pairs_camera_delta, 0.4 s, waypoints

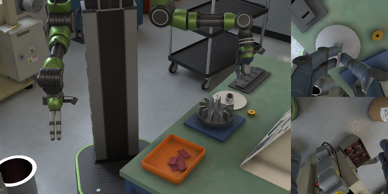R -340 123 1642, 1 95 31, 11 31 -95, 126, tips 0 -75 146, 12 74 147, -12 74 147. L 418 -93 1840, -1 78 62, 18 61 -77, 0, tips 0 8 145, 12 -7 146, -12 -8 146. Base. Camera 1084, 0 -83 -55

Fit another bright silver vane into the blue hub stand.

R: position x=+0 y=+0 z=+0 index index_x=+0 index_y=+0 index_z=+0 middle middle_x=+0 middle_y=+0 middle_z=+0 | L: position x=-76 y=+63 z=-114 rotation rx=+0.0 ry=-21.1 rz=-13.7 grip=+1 thumb thumb_x=+0 thumb_y=-15 thumb_z=-8 index index_x=+0 index_y=+12 index_z=-6 middle middle_x=+0 middle_y=+12 middle_z=-6 | base forward=+0 left=+0 turn_left=+0.0
